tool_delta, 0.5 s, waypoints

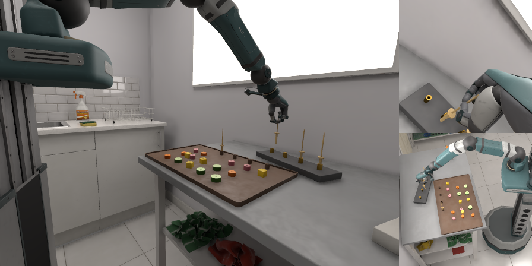R 341 86 802, 9 99 4, 89 -10 44, 0, tips 17 37 106, 19 52 108, 6 44 69. Base. Camera 257, 0 16 99, 100 -2 0

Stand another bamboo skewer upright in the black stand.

R477534512499500504500t501503499i500499499m500500498 B500500500
